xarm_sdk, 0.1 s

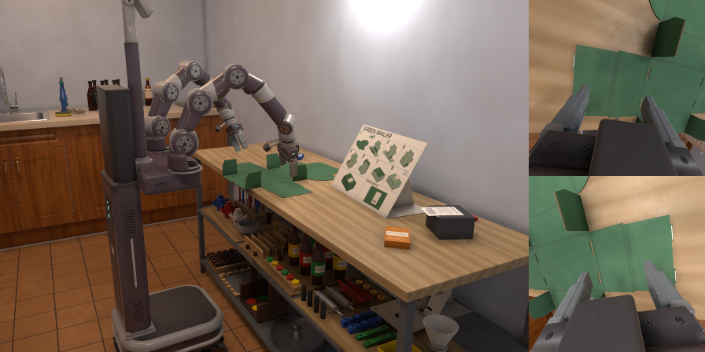R 500 -223 100, 24 34 -91, -2 -94 -35, 80. L 504 234 100, 25 -34 -91, -1 -94 34, 80. Base. Camera -478 -1796 602, 46 84 -28, 88 -48 -1
right.set_servo_cartesian([500.5, -223.3, 99.7, -158.8, -12.8, -6.2])
right.set_gripper_position(724)
left.set_servo_cartesian([503.8, 233.6, 99.5, 159.3, -13.8, 4.4])
left.set_gripper_position(723)
base.move(0.0, 0.0, 0.0)

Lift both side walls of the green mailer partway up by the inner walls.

right.set_servo_cartesian([499.1, -250.4, 86.7, -156.6, -15.6, -7.7])
left.set_servo_cartesian([503.1, 260.3, 87.4, 157.1, -16.9, 6.0])
